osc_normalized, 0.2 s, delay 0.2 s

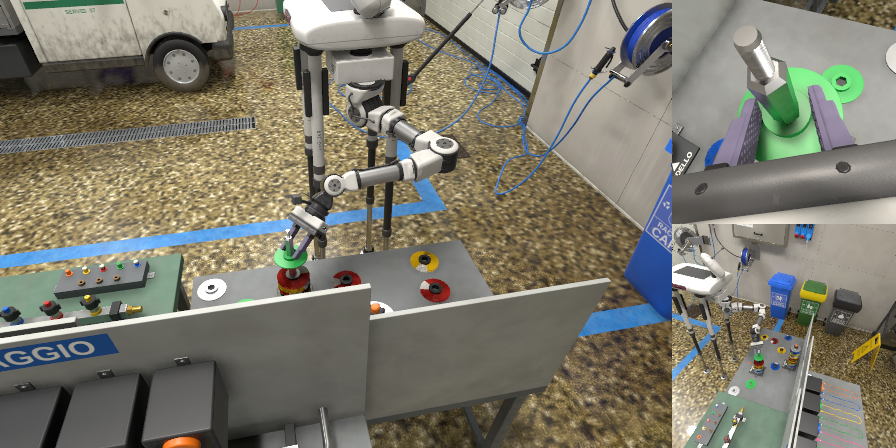R 714 -342 249, 44 -66 -62, -83 -55 0, 42. Base. Camera 1588 -380 1079, -75 15 -65, 21 98 -2

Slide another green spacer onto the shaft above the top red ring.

[0.000, 0.000, -0.123, 0.000, 0.000, 0.000, 0.41, 0.000, 0.000, 0.000]
